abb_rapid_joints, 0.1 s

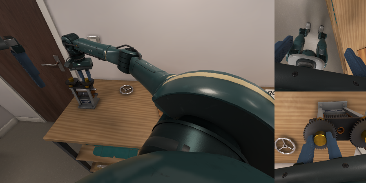R joints 84 29 -71 45 -106 98 -119, 623 -311 220, 0 -1 -100, 73 68 -1, 25. L joints 129 9 -90 89 -52 97 -98, 351 -32 445, 0 0 -100, 0 -100 0, 110. Torso joints 498. Base. Head -54 41. Camera 79 -68 573, 44 -61 -66, -81 -58 0
T_ROB_R: MoveAbsJ [84.3,29.2,-70.9,45.4,-105.8,98.0,-118.5], vmax, fine, tool0;
T_ROB_R: g_MoveTo 25.4;
T_ROB_L: MoveAbsJ [128.6,9.3,-90.0,88.6,-51.9,96.6,-98.4], vmax, fine, tool0;
T_ROB_L: g_MoveTo 110.0;
Set_torso [497.8];
Set_base [0.0,0.0,0.0];
Set_head [-54.3,41.3];

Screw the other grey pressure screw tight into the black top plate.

T_ROB_R: MoveAbsJ [82.7,29.0,-66.8,46.1,-109.0,99.3,-91.6], vmax, fine, tool0;
T_ROB_R: g_MoveTo 13.3;
T_ROB_L: MoveAbsJ [128.6,9.4,-90.0,88.7,-51.9,96.6,-98.3], vmax, fine, tool0;
Set_base [-0.1,0.0,0.0];
